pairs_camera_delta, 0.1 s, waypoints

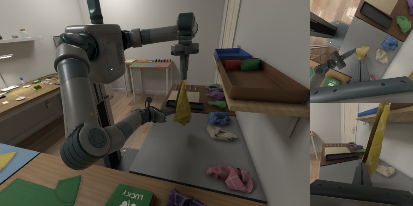R 113 49 893, 76 -8 65, 64 32 -70, 2. L 153 -138 785, 5 89 46, 95 -19 26, 1. Camera 1377, -5 -89 -46

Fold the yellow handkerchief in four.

R: position x=+1 y=+0 z=-1 rotation rx=+0.2 ry=+0.0 rz=-0.1 grip=-2 | L: position x=+0 y=+0 z=+0 grip=-1
